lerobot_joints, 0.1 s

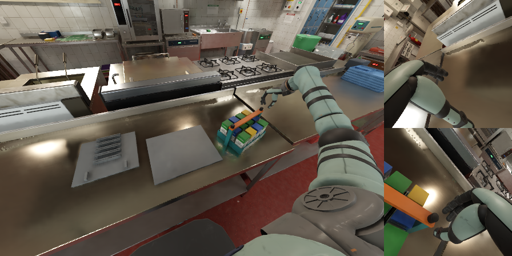R joints 32 71 5 59 101 -91 2, 489 -630 181, -6 0 -100, 100 4 -6, 26, tips 12 21 105, 18 63 107, 4 56 105. L joints 130 112 -113 110 -133 95 -148, 421 502 336, 0 0 -100, -77 -64 0, 81, tips 13 10 103, 18 -89 104, 3 -90 105. Torso joints 296. Base. Head -22 41. Camera 109 -33 568, 65 -28 -71, -37 -93 3
{"right_j1.pos": 31.8, "right_j2.pos": 71.4, "right_j3.pos": 4.5, "right_j4.pos": 58.6, "right_j5.pos": 100.7, "right_j6.pos": -91.2, "right_j7.pos": 2.1, "right_grip.pos": 32, "right_thumb_x.pos": 12.1, "right_thumb_y.pos": 21.4, "right_thumb_z.pos": 104.7, "right_index_x.pos": 17.6, "right_index_y.pos": 62.9, "right_index_z.pos": 106.7, "right_middle_x.pos": 3.7, "right_middle_y.pos": 56.2, "right_middle_z.pos": 105.1, "left_j1.pos": 130.0, "left_j2.pos": 112.4, "left_j3.pos": -112.6, "left_j4.pos": 110.3, "left_j5.pos": -132.5, "left_j6.pos": 94.8, "left_j7.pos": -147.7, "left_grip.pos": 100, "left_thumb_x.pos": 12.7, "left_thumb_y.pos": 10.3, "left_thumb_z.pos": 103.3, "left_index_x.pos": 17.8, "left_index_y.pos": -89.0, "left_index_z.pos": 104.3, "left_middle_x.pos": 3.4, "left_middle_y.pos": -89.5, "left_middle_z.pos": 105.2, "t1.pos": 296.2, "forward.pos": 0.0, "left.pos": 0.0, "turn_left.pos": 0.0, "pan.pos": -22.0, "tilt.pos": 41.0}

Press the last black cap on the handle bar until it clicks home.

{"right_j1.pos": 32.9, "right_j2.pos": 72.5, "right_j3.pos": 4.3, "right_j4.pos": 58.6, "right_j5.pos": 101.8, "right_j6.pos": -93.0, "right_j7.pos": 3.3, "right_grip.pos": 28, "right_thumb_x.pos": 12.4, "right_thumb_y.pos": 20.7, "right_thumb_z.pos": 104.2, "right_index_x.pos": 17.9, "right_index_y.pos": 57.1, "right_index_z.pos": 106.0, "right_middle_x.pos": 3.5, "right_middle_y.pos": 56.7, "right_middle_z.pos": 104.9, "left_j1.pos": 130.0, "left_j2.pos": 112.6, "left_j3.pos": -112.6, "left_j4.pos": 110.5, "left_j5.pos": -132.6, "left_j6.pos": 94.9, "left_j7.pos": -147.7, "left_grip.pos": 100, "left_thumb_x.pos": 12.7, "left_thumb_y.pos": 10.3, "left_thumb_z.pos": 103.3, "left_index_x.pos": 17.8, "left_index_y.pos": -89.0, "left_index_z.pos": 104.3, "left_middle_x.pos": 3.4, "left_middle_y.pos": -89.5, "left_middle_z.pos": 105.2, "t1.pos": 296.4, "forward.pos": 0.0, "left.pos": 0.0, "turn_left.pos": 0.0, "pan.pos": -21.8, "tilt.pos": 41.0}
